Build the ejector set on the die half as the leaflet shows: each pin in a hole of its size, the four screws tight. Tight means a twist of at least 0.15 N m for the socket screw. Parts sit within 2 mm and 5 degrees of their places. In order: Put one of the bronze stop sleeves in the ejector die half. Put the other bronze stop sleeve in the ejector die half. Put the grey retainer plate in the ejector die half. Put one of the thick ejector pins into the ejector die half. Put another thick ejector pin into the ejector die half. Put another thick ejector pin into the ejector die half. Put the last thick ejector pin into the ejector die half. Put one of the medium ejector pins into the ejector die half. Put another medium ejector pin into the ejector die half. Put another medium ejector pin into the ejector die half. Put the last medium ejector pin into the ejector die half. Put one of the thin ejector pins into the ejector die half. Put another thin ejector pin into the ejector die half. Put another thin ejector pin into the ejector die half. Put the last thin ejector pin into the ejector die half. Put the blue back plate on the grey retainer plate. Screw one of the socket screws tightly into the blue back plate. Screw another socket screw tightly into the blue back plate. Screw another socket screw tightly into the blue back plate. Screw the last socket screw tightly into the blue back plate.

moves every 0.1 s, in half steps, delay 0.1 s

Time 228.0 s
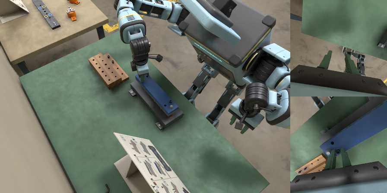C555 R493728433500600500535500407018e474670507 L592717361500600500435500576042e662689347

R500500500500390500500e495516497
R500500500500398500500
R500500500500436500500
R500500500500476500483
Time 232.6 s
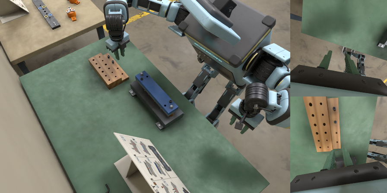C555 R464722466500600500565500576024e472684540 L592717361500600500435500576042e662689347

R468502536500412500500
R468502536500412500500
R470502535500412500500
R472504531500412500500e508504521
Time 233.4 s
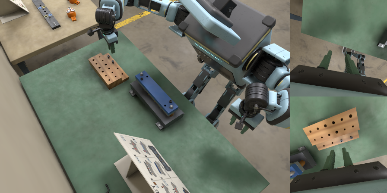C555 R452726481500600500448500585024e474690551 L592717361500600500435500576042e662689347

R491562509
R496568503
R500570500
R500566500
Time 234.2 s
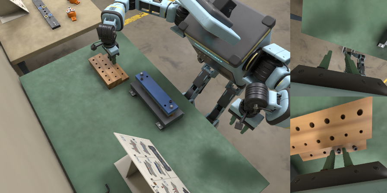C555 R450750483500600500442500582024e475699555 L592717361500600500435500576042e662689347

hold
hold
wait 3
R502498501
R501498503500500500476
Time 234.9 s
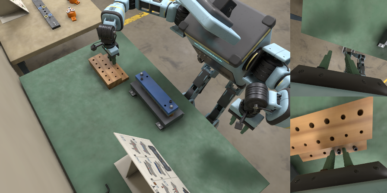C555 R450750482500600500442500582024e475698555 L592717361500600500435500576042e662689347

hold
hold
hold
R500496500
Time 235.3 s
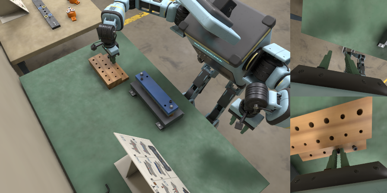C555 R450750483500600500442500582011e475698556 L592717361500600500435500576042e662689347

R500478500
R500454500
R500424500
R501402498
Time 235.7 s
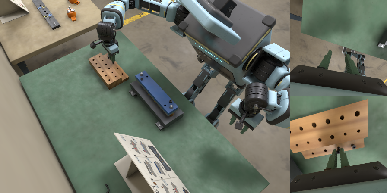C555 R450745483500600500442500582011e475697555 L592717361500600500435500576042e662689347

R503396493
R511402485502498501500
R532430460502486501500e489466462
R553462434500472500500e486468449
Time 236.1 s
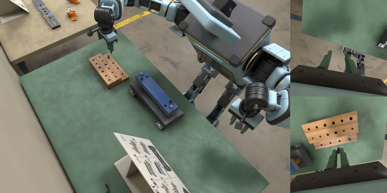C555 R451723481500600500442500581011e474691551 L592717361500600500435500576042e662689347

R565486420500468500500e484476439
R567496415500468500500e484482431
R569500415501468498500e487480425
R566502416499470497500
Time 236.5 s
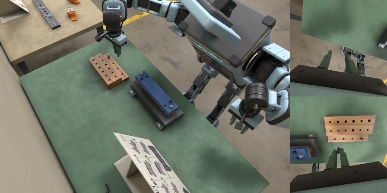C555 R464718465499600500425499566011e471685538 L592717361501600500435500576042e662689347

R569502415498470499500
R569502415500468500500
R567500415500468500500e504482411
R566500416498470499500e511480412
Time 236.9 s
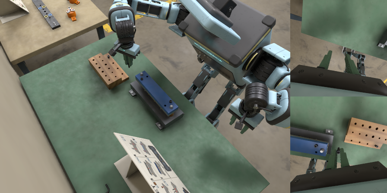C555 R479718446500600501412499547011e469682520 L592717361500600500435500576042e662689347

R568500417498470499500
R568500417500468500500
R566502416500468500500
R567500415498468499500
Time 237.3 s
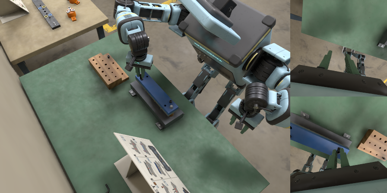C555 R494718428500600501403500524011e472679500 L592717361500600500435500576042e662689347

R566500416498470499500e541490409
R566500416499470502500
R565500418499470502500
R560502425498472499500
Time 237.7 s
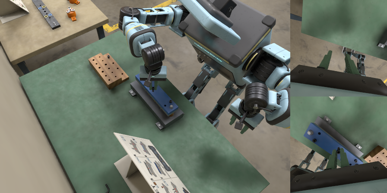C555 R509718409500600501400500501011e481677479 L592717361501600500435500576042e662689347

R545506442498478499500
R529510463498484499500
R516520481
R507526490
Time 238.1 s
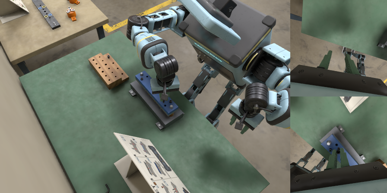C555 R519719396500600501401500484011e490679466 L592717361500600500435500576042e662689347

R502520496
hold
hold
R500498500
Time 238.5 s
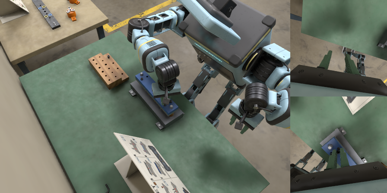C555 R520723394500600500401500483011e491681465 L592717361500600500435500576042e662689347

hold
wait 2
R503500504
R502502505
R501508503
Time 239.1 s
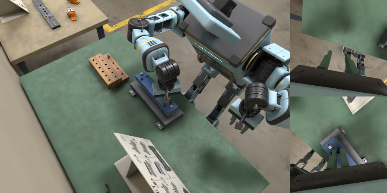C555 R520723395500600500401500483011e490681465 L592717361500600500435500576042e662689347

R500514500
R500516500
R500516500
R500516500
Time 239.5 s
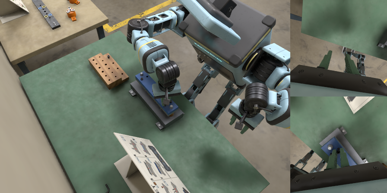C555 R520726395500600500401500483011e490682465 L592717361500600500435500576042e662689347

R500512500
R500506500
R500504500499498502500
Re501492503
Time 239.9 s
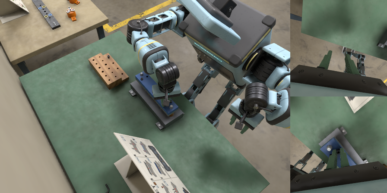C555 R520727395500600500401500483011e489683465 L592717361500600500435500576042e662689347

R500504500500500500500
hold
hold
R500504500500500500510
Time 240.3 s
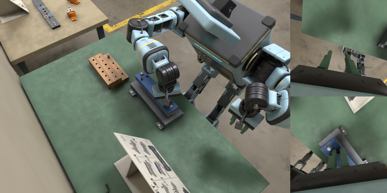C555 R520727395500600500402500482011e490682465 L592717361500600500435500576042e662689347

R500504500500500500509
hold
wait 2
R501500498
R499500497500500500480
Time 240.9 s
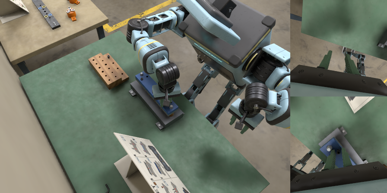C555 R520728395500600500402500482020e489682465 L592717361500600500435500576042e662689347

R499500497
hold
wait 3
R501500498500548500500
R501500498500596500500
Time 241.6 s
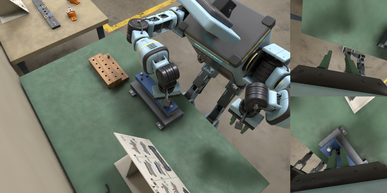C555 R520728395500600500402500482012e490682465 L592717361500600500435500576042e662689347

R501500498500612500500
R501500498500614500500
R501500498500614500500e505478504
R501500498500614500500
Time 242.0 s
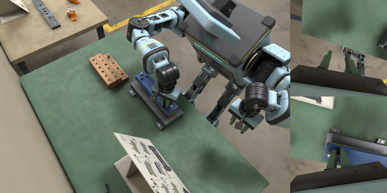C555 R520728395500600500418500557012e490680465 L592717361500600500435500576042e662689347

R501500498500616500500
R501500498500614500500
R501500498500614500500
R501500498500614500500e510474502
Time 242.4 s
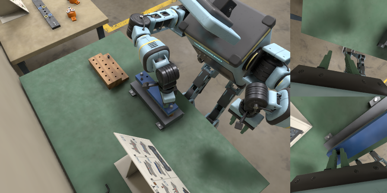C555 R520728395500600500490500600012e491676466 L592717361500600500435500576042e662689347

R501500498500614500500
R501500498500614500500
R501500498500612500500
R501500498500614500500
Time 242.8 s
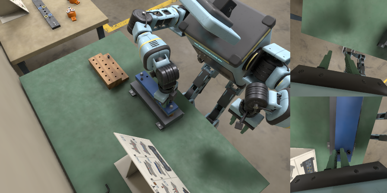C555 R520728395500600500569500572012e493671467 L592717361500600500435500576042e662689347

R501500498502614501500e515474501
R501500498502614501500
R501500498500614500500
R501500498499614502500
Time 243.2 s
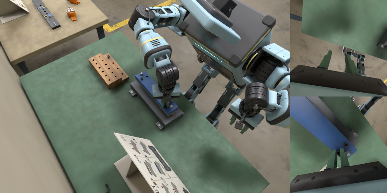C555 R520728395500600501600500494012e495666467 L592717361500600500435500576042e662689347

R501500498499612502500e520472500
R501500498499614502500
R501500498500614500500
R501500498500614500500e527470499
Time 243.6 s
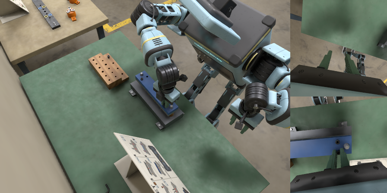C555 R521728395500600500560500420012e499661468 L592717361500600500435500576042e662689347

R501500498499614502500
R499500497499614502500
R499500497500614500500
R499500497500604500500
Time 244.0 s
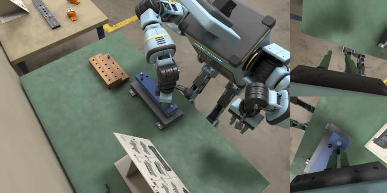C555 R521728395500600500478500403012e505655468 L592717361500600500435500576042e662689347

R499500497500564500500
R499500497500524500500
hold
hold
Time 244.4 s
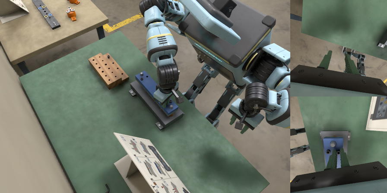C555 R521728395500600500433500426012e508652467 L592717361500600500435500576042e662689347

R503500499500448500510e460534501
R501500498500398500506e431566501
R501500498499382497500
R500500500500382500500
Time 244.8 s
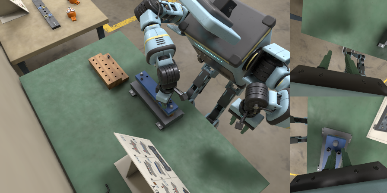C555 R521728394499600500464500407019e501658467 L592717361500600500435500576042e662689347

R502498501500380500500
R500500500500382500500
R498500499500382500500
R500500500500382500500
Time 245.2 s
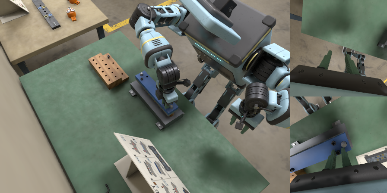C555 R521728394500600500551500414018e496666467 L592717361500600500435500576042e662689347

R502500501501380498500
R500500500500380500500
R500500500500382500500e492520498
R499500502500384500500
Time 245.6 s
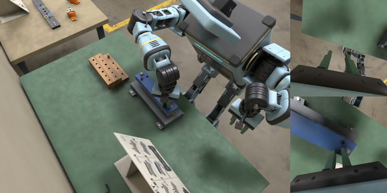C555 R521728394500600500599500487018e493672466 L592717361500600500435500576042e662689347

R502500501501388498500e496510498
R500500500501394498500
R498500499500392500500e498506499
R498502499500386500500
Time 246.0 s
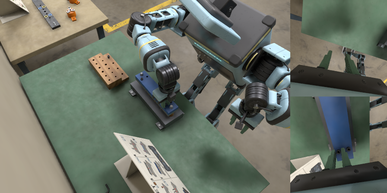C555 R521728395500600500575500566018e492675466 L592717361500600500435500576042e662689347

R500500500500384500500
R500500500500382500500
R500498500500382500500
R500500500501382498500
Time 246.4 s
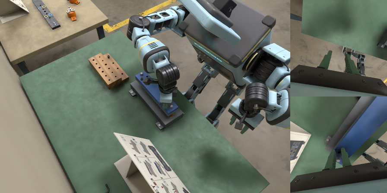C555 R520728395499600500498500600018e491679465 L592717361500600500435500576042e662689347

R500500500500382500500e498508499
R500500500500380500500
R500498500500382500500
R500500500500384500500
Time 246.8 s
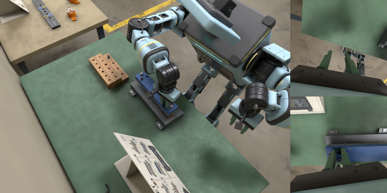C555 R520728395499600500420499560018e490682465 L592717361500600500435500576042e662689347

R500500500500418500500
R500500500500464500500
hold
hold
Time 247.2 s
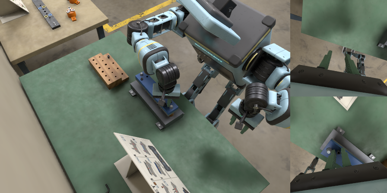C555 R520728395500600500400500505018e490684464 L592717361500600500435500576042e662689347

R500500500500552500483
R500500500500600500500
R500500500500618500500e504482502
R502500501500618500500
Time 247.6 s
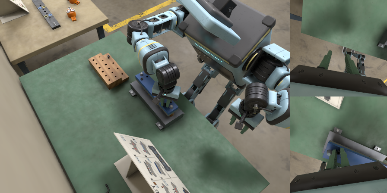C555 R520728395499600500409500541012e490683465 L592717361500600500435500576042e662689347

R502500501500618500500
R503500499500618500500
R503500499500618500500e505480503
R503500499500616500500
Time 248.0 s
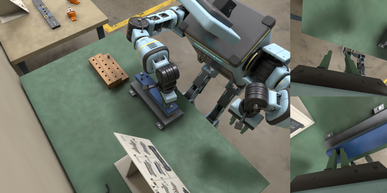C555 R520728395499600500475500597012e490680465 L592717361500600500435500576042e662689347

R503500499500618500500
R504500497500618500500
R504500497500618500500e508480502
R504500497500618500500
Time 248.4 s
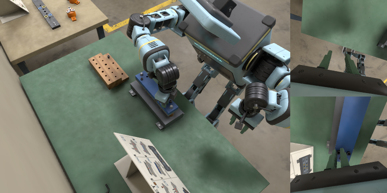C555 R520728395500600501560500580012e491676466 L592717361500600500435500576042e662689347

R502500496500618500500
R502500496497618501500e510474502
R502500496499618502500
R502500496499618502500
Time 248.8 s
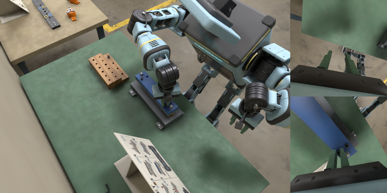C555 R520728395500600501600500503012e493671467 L592717361500600500435500576042e662689347

R500500496499618502500
R500500496499618502500e517472501
R500500496499620502500
R499500497499618502500
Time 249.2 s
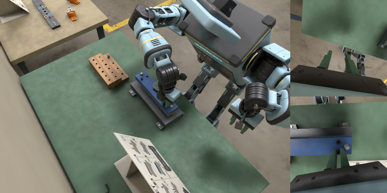C555 R521728395500600500564500423012e496666467 L592717361500600500435500576042e662689347

R499500497499618502500
R499500497499620502500e526468501
R499500497500618500500
R498500499500610500500
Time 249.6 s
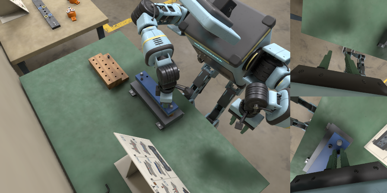C555 R521728395500600500480500402012e500660468 L592717361500600500435500576042e662689347

R498500499499570502500
hold
hold
hold
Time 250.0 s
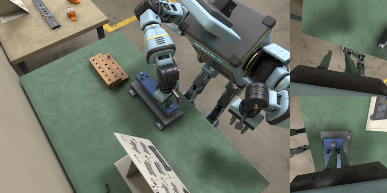C555 R521728395500600500433500426012e503656468 L592717361500600500435500576042e662689347

R498500499500450500510
R498500499500400500506
R500502500500384500500
R502500501500382500500e483522499
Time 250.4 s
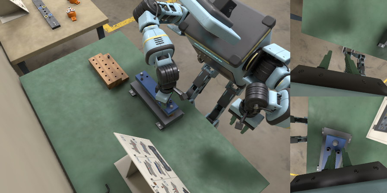C555 R521728394500600500465500406018e500659468 L592717361500600500435500576042e662689347

R502500501500380500500
R500500500500382500500
R500502500500384500500
R498500499500382500500
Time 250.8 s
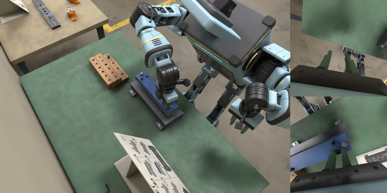C555 R521728395500600500551500414018e496665467 L592717361500600500435500576042e662689347

R502500501500382500500e487522498
R500500500500382500500
R500500500500382500500
R500502500501382498500
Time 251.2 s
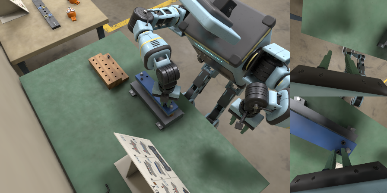C555 R521728395499600500599501486018e493670467 L592717361500600500435500576042e662689347

R500500500501382498500e494516499
R500500500500380500500
R500500500498382499500
R500500500500382500500
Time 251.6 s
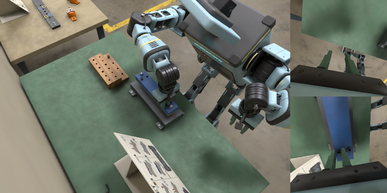C555 R520728395500600500572500569018e492675466 L592717361500600500435500576042e662689347

R500500500500382500500
R501500498501382498500
R500502500500382500500e498514495
R500500500500382500500
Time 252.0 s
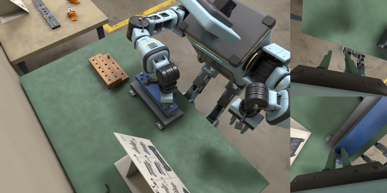C555 R520728395500600500491500600018e490680465 L592717361500600500435500576042e662689347

R499500502500382500500
R500500500500380500500
R500500500500380500500e500510496
R500500500500390500500
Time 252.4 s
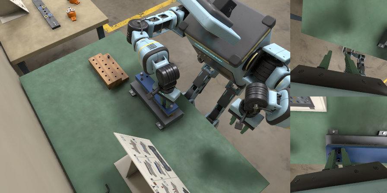C555 R520728395500600500417500555018e490683465 L592717361500600500435500576042e662689347

R500500500500432500500
hold
hold
hold
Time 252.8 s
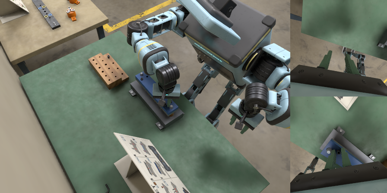C555 R520728395500600500400500505018e489684464 L592717361500600500435500576042e662689347

R500500500500550500482
R500500500500600500500
R500500500500618500500e502480505
R502500501500618500500
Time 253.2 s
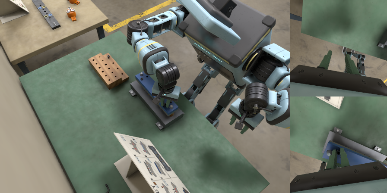C555 R520728395500600500409500541012e490684464 L592717361500600500435500576042e662689347

R502500501500618500500
R503500499500618500500
R503500499500618500500
R503500499500618500500e505482503
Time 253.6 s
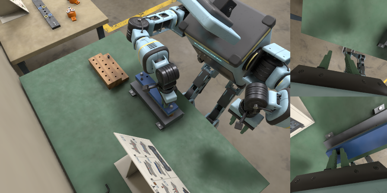C555 R520728395500600500475500597012e490680465 L592717361500600500435500576042e662689347

R503500499500618500500
R504500497500618500500
R504500497500618500500
R504500497500620500500e510474502
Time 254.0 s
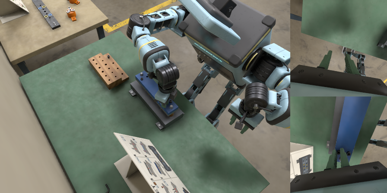C555 R520728395500600501560500580012e491676466 L592717361500600500435500576042e662689347

R502500496500620500500
R502500496499618502500
R502500496499618502500
R502500496497618501500
